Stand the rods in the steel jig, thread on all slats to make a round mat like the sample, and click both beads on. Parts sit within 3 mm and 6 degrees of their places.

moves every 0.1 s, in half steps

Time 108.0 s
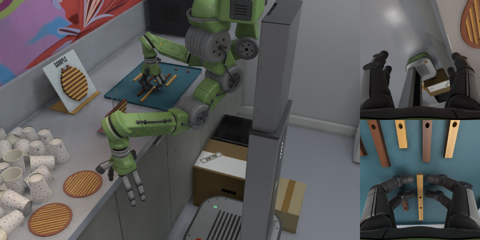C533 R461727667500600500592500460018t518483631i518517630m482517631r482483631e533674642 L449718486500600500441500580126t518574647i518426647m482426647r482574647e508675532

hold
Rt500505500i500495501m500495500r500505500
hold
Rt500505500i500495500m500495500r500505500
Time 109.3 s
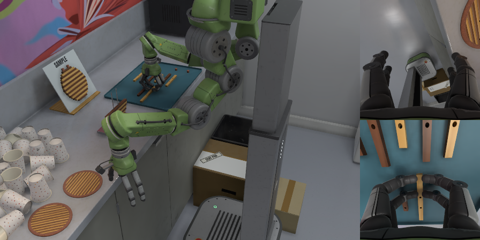C533 R461727667500600500592500460006t518488630i518511630m482511630r482488630e533674642 L449718486500600500441500580126t518574647i518426647m482426647r482574647e508675532

R502486501i500491495m500491495r500510495
R501462498t500506497i500490494m500490494r500511494
R490440485i500489494m500489494
R474428464t500507496i500488493m500488493r500513493
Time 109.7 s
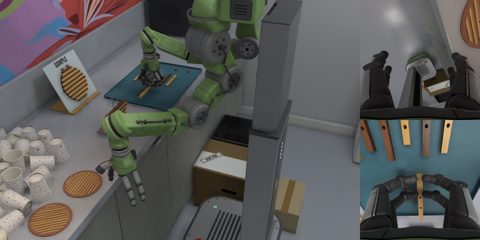C533 R460719665500600500591500460006t518488630i518511630m482511630r482488631e532671642 L449718486500600500441500580126t518574647i518426647m482426647r482574647e508675532

R460424448
R452424440t500508495i500487492m500487492r500514491
R450426437
R451426435t500509494i500485491m500485491r500516490
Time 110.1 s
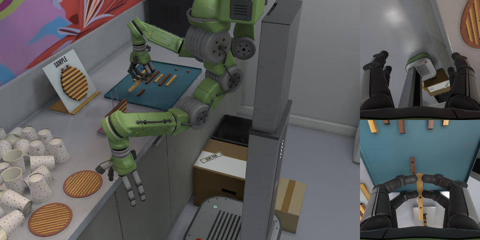C533 R449703653500600501592500460006t518489630i518511630m482511630r482488631e524662640 L449718486500600500441500580126t518574647i518426647m482426647r482574647e508675532

R453426436
R453426436t500510494i500484490m500484490r500517489
R453428434i500483489m500483489r500518488
R456432430
